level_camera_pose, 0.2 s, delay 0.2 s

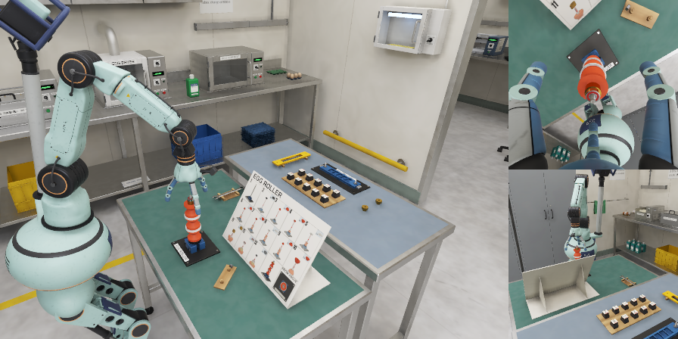R -220 670 1000, 1 100 0, -54 1 -84, 142, tips 0 -81 147, 71 41 147, -70 41 147. Base. Camera 902, 1 48 88, 100 -1 0
R445668500501600500446501416142t500500500i500500500m500500500 B500500500

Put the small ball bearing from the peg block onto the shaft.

R445668500501600500446501416117t500515500i485492500m514492500
